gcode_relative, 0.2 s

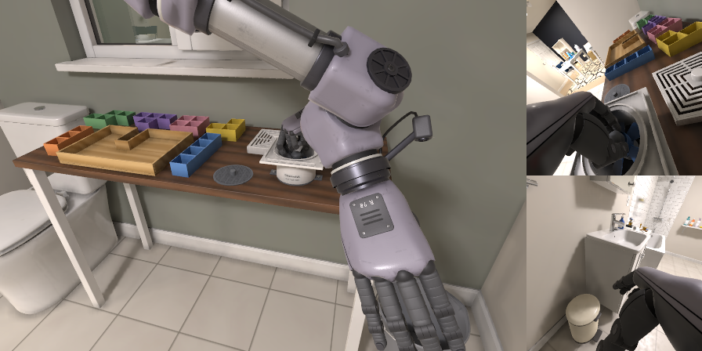R 605 -69 133, 41 15 -90, 35 -94 0, 96, tips 15 -12 123, 26 105 124, 5 106 125, -16 106 122, -40 102 103. L 300 332 67, 0 0 -100, 85 53 0, 19, tips 20 -29 124, 22 -62 125, 5 -65 125, -12 -43 55, -28 -40 51. Base. Camera 553 -344 427, -40 76 -51, 90 44 -3

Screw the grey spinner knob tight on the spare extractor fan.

T2 G91 G1 X0.0 Y0.0 Z0.0 A0.0 B0.0 C0.0 S28.8
T2 M100 (thumb) -2.4 7.1 0.3
T2 M100 (index) 1.2 -8.2 0.4
T2 M100 (middle) 0.0 -4.6 0.3
T2 M100 (ring) -0.2 0.6 2.7
T2 M100 (little) -0.2 1.1 2.0
